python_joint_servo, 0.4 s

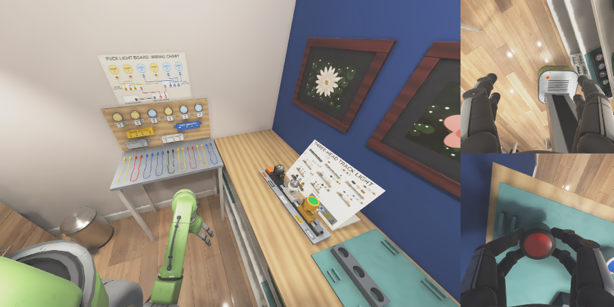R joints 73 35 26 35 141 116 -72, 247 -744 72, 1 -1 -100, -76 65 -1, 39, tips 19 -26 146, 18 29 146, -18 28 146, -18 -26 146. L joints 8 -26 48 94 67 -156 148, 390 242 78, 0 0 -100, 0 -100 0, 126, tips 18 74 147, 18 -74 147, -18 -74 147, -18 74 147. Torso joints 775. Base. Camera 116 15 795, 77 17 -62, 22 -98 0
right.servo_j([1.278, 0.608, 0.447, 0.612, 2.469, 2.032, -1.254])
right.gripper.move(0.039)
right.move_thumb(0.019, -0.026, 0.146)
right.move_index(0.018, 0.029, 0.146)
right.move_middle(-0.018, 0.028, 0.146)
right.move_ring(-0.018, -0.026, 0.146)
left.servo_j([0.148, -0.459, 0.844, 1.638, 1.167, -2.723, 2.587])
left.gripper.move(0.126)
left.move_thumb(0.018, 0.074, 0.147)
left.move_index(0.018, -0.074, 0.147)
left.move_middle(-0.018, -0.074, 0.147)
left.move_ring(-0.018, 0.074, 0.147)
torso.move(0.775)
base.move(0.000, 0.000, 0.000)

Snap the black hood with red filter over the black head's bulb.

right.servo_j([1.135, 0.369, 0.699, 0.754, 2.317, 2.285, -1.263])
right.gripper.move(0.024)
right.move_thumb(0.018, 0.007, 0.131)
right.move_index(0.018, -0.019, 0.120)
right.move_middle(-0.018, -0.019, 0.120)
right.move_ring(-0.018, 0.019, 0.121)
